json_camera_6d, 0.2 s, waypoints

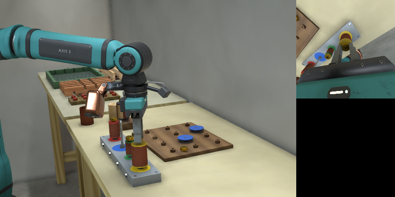R -27 108 1210, 5 97 24, -11 25 -96, 23. Camera 517, -5 -97 -24
{"arm": {"position": [-0.027, 0.108, 1.210], "rotation": [0.992, -0.025, -0.122, -0.113, 0.247, -0.962], "gripper": 0.023}}

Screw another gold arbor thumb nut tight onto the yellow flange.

{"arm": {"position": [-0.027, 0.108, 1.210], "rotation": [0.987, -0.014, -0.162, -0.153, 0.248, -0.957], "gripper": 0.000}}
